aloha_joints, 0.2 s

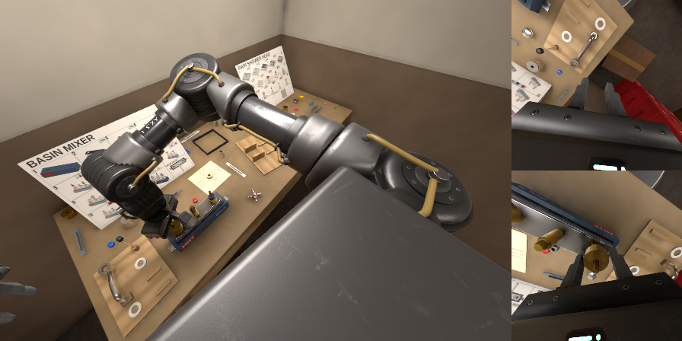R joints 95 -6 -109 100 -70 2 147, 419 27 99, 0 0 -100, -75 66 0, 47. L joints 125 45 -121 134 -70 13 -150, 401 300 233, 1 0 -100, -57 82 0, 31. Torso joints 753. Base. Camera 107 -48 642, 47 -40 -79, -65 -76 0
[2.174, 0.791, -2.111, 2.345, -1.222, 0.228, -2.619, 0.28, 1.666, -0.104, -1.902, 1.753, -1.221, 0.032, 2.573, 0.43, 0.753, 0.000, 0.000, 0.000]

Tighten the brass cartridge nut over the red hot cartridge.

[2.167, 0.790, -2.114, 2.344, -1.220, 0.220, -2.619, 0.28, 1.703, -0.115, -1.958, 1.760, -1.153, 0.055, 2.038, 0.43, 0.756, 0.000, 0.000, 0.000]
